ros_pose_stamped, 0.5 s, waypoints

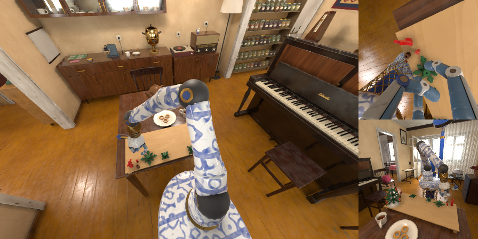R 412 253 130, -13 15 -98, 60 -78 -20, 33, tips 0 28 102, 20 11 147, -20 11 147. Base. Head -18 47. Camera 16 127 778, 65 -21 -73, -31 -95 0
pose: {position: {x: 0.4123, y: 0.2528, z: 0.1300}, orientation: {x: -0.942, y: -0.322, z: 0.036, w: 0.091}}
gripper: {position: 0.0334}
thumb: {thumb_x: 0.0000, thumb_y: 0.0283, thumb_z: 0.1024}
index: {index_x: 0.0200, index_y: 0.0113, index_z: 0.1466}
middle: {middle_x: -0.0199, middle_y: 0.0112, middle_z: 0.1466}
base: {forward: 0.0000, left: 0.0000, turn_left: 0.000}
head: {pan: -0.313, tilt: 0.820}

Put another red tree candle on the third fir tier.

pose: {position: {x: 0.4013, y: 0.2837, z: 0.1000}, orientation: {x: -0.935, y: -0.332, z: 0.043, w: 0.114}}
thumb: {thumb_x: 0.0000, thumb_y: 0.0284, thumb_z: 0.1023}
index: {index_x: 0.0205, index_y: 0.0105, index_z: 0.1468}
middle: {middle_x: -0.0195, middle_y: 0.0114, middle_z: 0.1470}
base: {forward: -0.0002, left: -0.0001, turn_left: 0.000}
